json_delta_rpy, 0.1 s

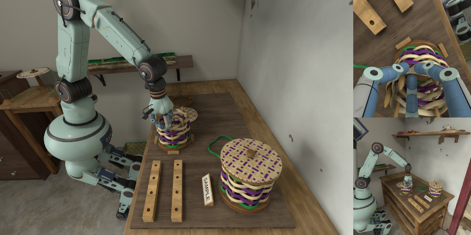R 404 -173 157, 4 5 -100, -43 90 3, 12, tips 0 -14 146, 11 7 145, -13 7 146. Base. Camera 509 -745 591, -8 82 -56, 100 3 -9

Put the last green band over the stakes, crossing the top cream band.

{"arm": {"position": {"x": 0.0, "y": 0.0, "z": 2.5}, "grip": 0.11}}
